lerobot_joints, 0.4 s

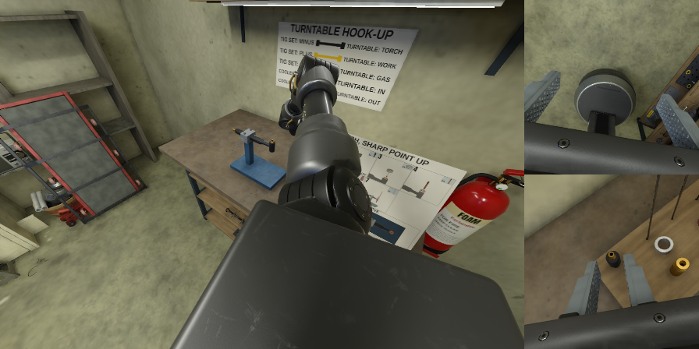R joints -45 110 -28 73 -52 -4 42, 126 -903 924, -49 -57 -67, -76 65 0, 28. L joints 119 -3 -127 60 -72 44 150, 627 86 1104, 0 0 -100, 0 -100 0, 110. Torso joints 743. Base. Head -66 43. Camera 84 -75 1444, 30 -67 -68, -91 -41 0
{"right_j1.pos": -45.3, "right_j2.pos": 110.4, "right_j3.pos": -27.5, "right_j4.pos": 73.0, "right_j5.pos": -52.4, "right_j6.pos": -4.2, "right_j7.pos": 41.8, "right_grip.pos": 25, "left_j1.pos": 119.5, "left_j2.pos": -3.2, "left_j3.pos": -126.8, "left_j4.pos": 59.6, "left_j5.pos": -72.0, "left_j6.pos": 44.3, "left_j7.pos": 150.1, "left_grip.pos": 100, "t1.pos": 742.6, "forward.pos": 0.0, "left.pos": 0.0, "turn_left.pos": 0.0, "pan.pos": -65.9, "tilt.pos": 43.1}

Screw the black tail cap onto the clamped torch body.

{"right_j1.pos": -53.1, "right_j2.pos": 104.5, "right_j3.pos": -16.2, "right_j4.pos": 66.8, "right_j5.pos": -53.6, "right_j6.pos": -7.9, "right_j7.pos": 36.5, "right_grip.pos": 25, "left_j1.pos": 119.4, "left_j2.pos": -3.1, "left_j3.pos": -126.8, "left_j4.pos": 59.6, "left_j5.pos": -72.0, "left_j6.pos": 44.2, "left_j7.pos": 150.1, "left_grip.pos": 100, "t1.pos": 742.7, "forward.pos": 0.0, "left.pos": 0.0, "turn_left.pos": 0.0, "pan.pos": -65.8, "tilt.pos": 43.0}
